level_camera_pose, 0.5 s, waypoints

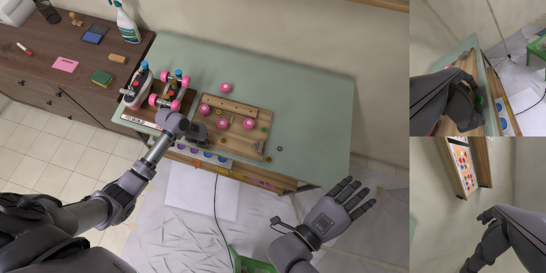R 369 570 43, 82 44 37, 18 -80 57, 96, tips 15 -12 123, 26 105 124, 5 106 125, -16 106 122, -40 102 103. L -28 848 299, 0 100 0, -100 0 5, 5, tips 15 -31 108, 22 -58 110, 5 -44 63, -12 -41 57, -27 -39 52. Base. Head 33 69. Camera 869, 0 93 36, 100 0 0
R592642261582544537518420557096t500500500i500500500m500500500r500500500l500500500 L493712325500600500400500505005t500500500i500500500m500500500r500500500l500500500 B500500500 E500500

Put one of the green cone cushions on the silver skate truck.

L479685335500600500401500511000t501496499i500505497m500499499r500499499l500499499 E499500
